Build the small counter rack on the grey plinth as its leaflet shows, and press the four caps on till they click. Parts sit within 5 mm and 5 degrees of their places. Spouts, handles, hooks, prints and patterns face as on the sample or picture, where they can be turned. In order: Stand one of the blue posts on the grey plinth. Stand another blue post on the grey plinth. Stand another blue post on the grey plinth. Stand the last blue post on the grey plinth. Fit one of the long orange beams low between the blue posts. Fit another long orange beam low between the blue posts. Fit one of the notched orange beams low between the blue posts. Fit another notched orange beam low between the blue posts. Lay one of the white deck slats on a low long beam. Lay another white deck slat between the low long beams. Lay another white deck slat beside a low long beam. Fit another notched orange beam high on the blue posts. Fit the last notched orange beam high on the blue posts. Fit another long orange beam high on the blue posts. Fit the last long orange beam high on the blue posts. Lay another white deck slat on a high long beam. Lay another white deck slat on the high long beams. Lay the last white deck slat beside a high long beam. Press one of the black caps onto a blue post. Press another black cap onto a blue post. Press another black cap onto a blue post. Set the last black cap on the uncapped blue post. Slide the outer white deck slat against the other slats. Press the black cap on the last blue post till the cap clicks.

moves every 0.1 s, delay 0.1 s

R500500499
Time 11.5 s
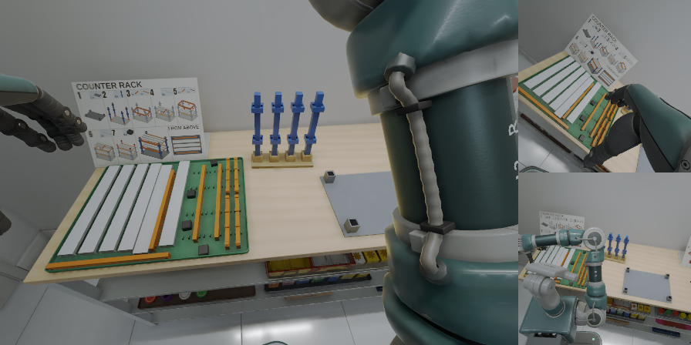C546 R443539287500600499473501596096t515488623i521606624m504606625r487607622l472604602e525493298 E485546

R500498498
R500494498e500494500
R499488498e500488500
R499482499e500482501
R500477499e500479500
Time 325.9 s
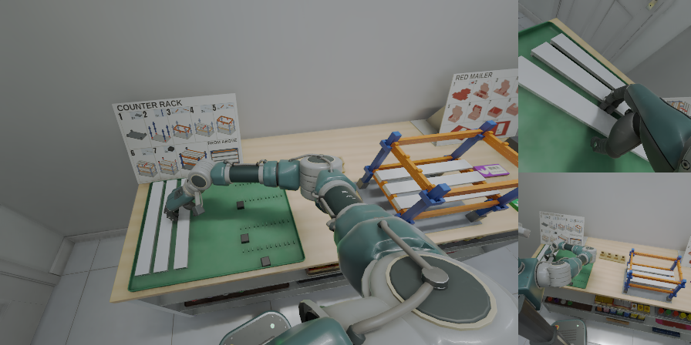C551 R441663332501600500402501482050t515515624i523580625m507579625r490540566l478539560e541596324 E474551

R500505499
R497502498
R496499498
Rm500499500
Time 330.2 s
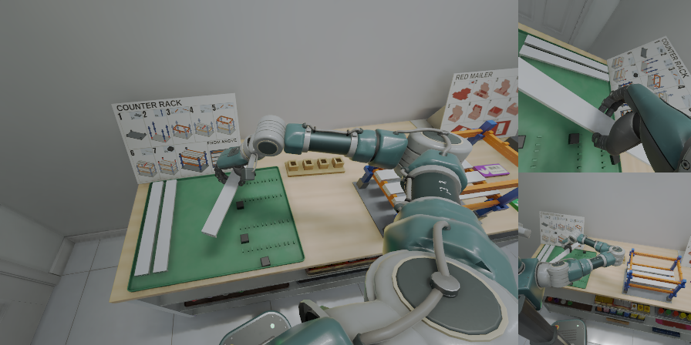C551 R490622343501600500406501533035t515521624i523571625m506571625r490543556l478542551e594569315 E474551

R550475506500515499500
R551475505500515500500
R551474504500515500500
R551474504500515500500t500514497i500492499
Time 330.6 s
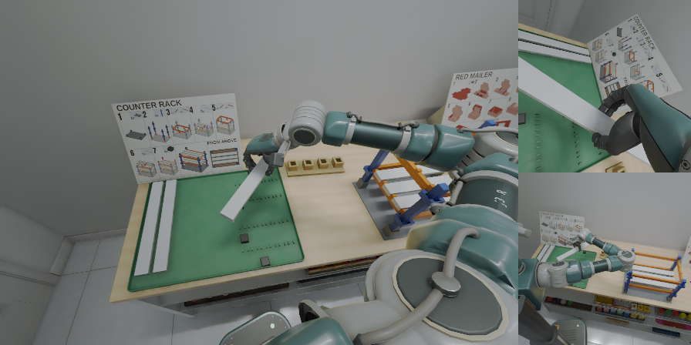C551 R511612346502600500415501553035t515521624i523571625m506571625r490543556l478542551e609558301 E474551

R551474504500515499500
R551475504499516499500
R551474504499516500500
R552474504500515500500e516482458
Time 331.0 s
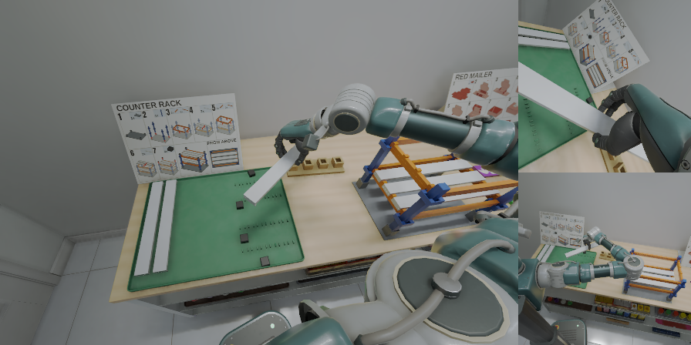C551 R530603348502600500427502569035t514521624i524571626m506571625r490543556l478542551e616551290 E474551

R552474503500513499500e514487459
R552475501500511499500
R553478499500508499500
R554483498500507500500
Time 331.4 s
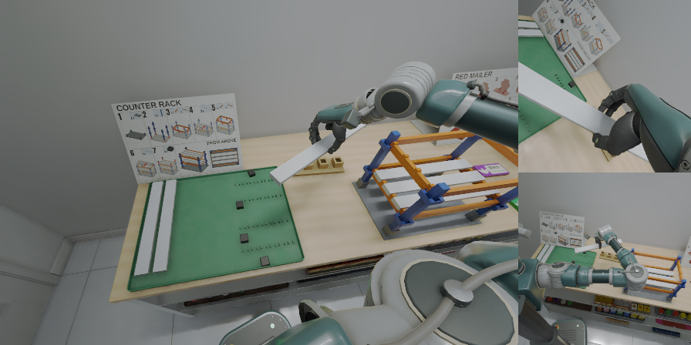C551 R553592350502600499443502582035t514521624i524571626m506571625r490543556l478542551e623543269 E474551

R556489498500507500500
R557494498500508499500
R558497499500508499500t502515497m500493498e502498471
R557499498500507499500e501501476
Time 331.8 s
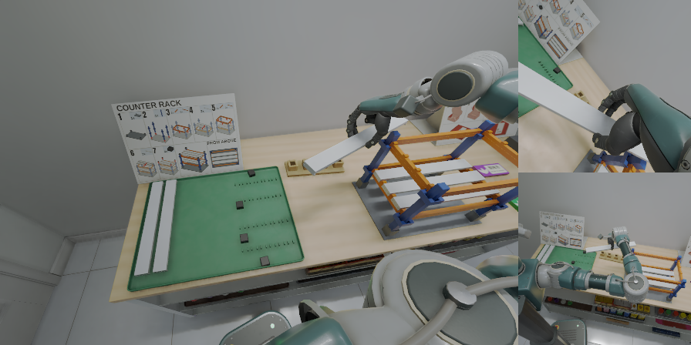C551 R574588350501600499450502587035t514521624i524571626m506571625r490543556l478542551e624540258 E474551

R557500498500507500500e501504479
R557500497500508499500
R557499495500508499500
R557499493500507499500
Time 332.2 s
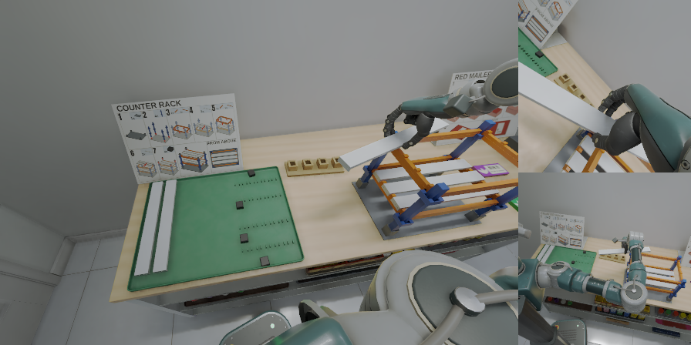C551 R597588350501600499460502592035t514521624i524571626m506571625r490543556l478542551e624541249 E474551

R556499493500507500500
R556499493500508499500
R556499492500508499500
R556499492499507499500
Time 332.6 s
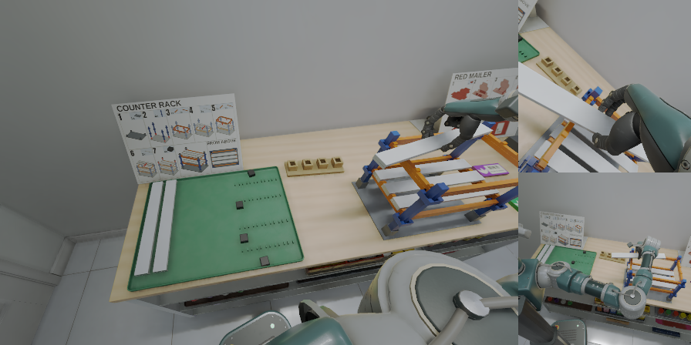C551 R624588347501600498471502596035t514521624i524571626m506571625r490543556l478542551e624542244 E474551

R557499492499507499500t503515497m499493498
R551501492500507499500
R543503492500506499500
R529509491500504500500
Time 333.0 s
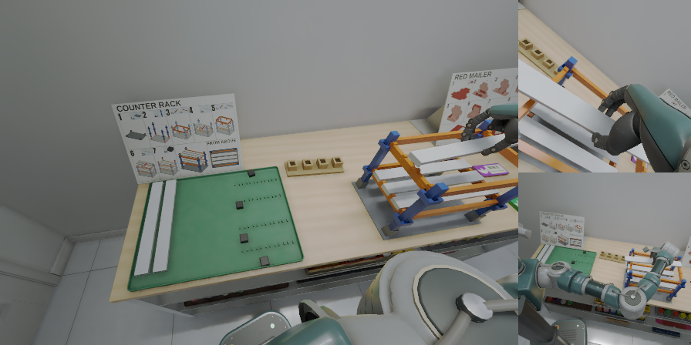C551 R644588344501600498479502598035t515521624i524571626m506571625r490543556l478542551e624543245 E474551

R515517489
R505520487500501499500
R501517489
R500511493
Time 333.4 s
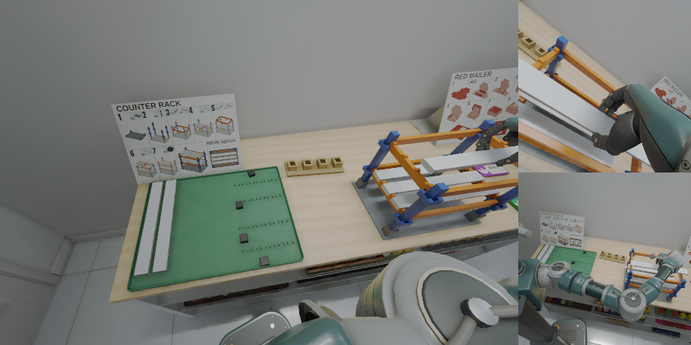C551 R653595339501600498483502598035t516521624i524571626m506571625r490543556l478542551e624546242 E474551

R498505498
hold
R498499500
hold
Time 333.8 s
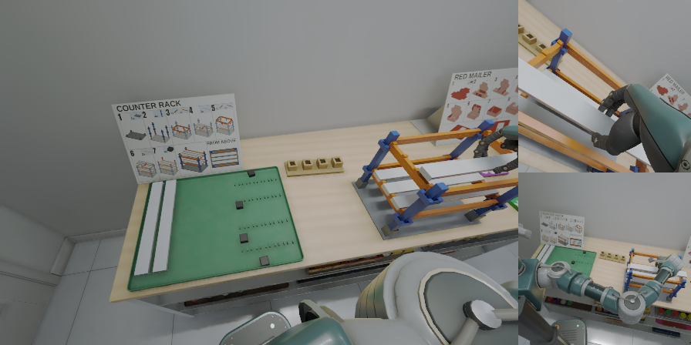C551 R653597338502600498483502599035t516521624i524571626m506571625r490543556l478542551e624547242 E474551

hold
Rt500515497
R497499501
hold
hold
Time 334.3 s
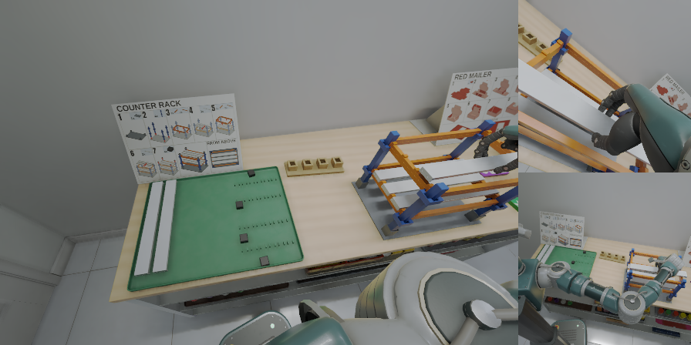C551 R653597338502600498483502599035t515521624i524571626m506571625r490543556l478542551e624546242 E474551

hold
R496503499501500501500
R495506498502500501500
R496508498
